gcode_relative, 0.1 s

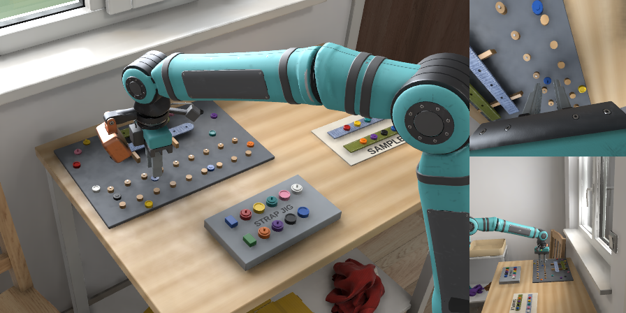R 792 71 45, 0 0 -100, -87 49 1, 25. Base. Camera 91 809 923, 43 -64 -64, -81 -59 4

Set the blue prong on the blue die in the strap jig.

G91 G1 X0.3 Y-0.5 Z-4.4 A-0.4 B-0.3 C1.2 S24.6
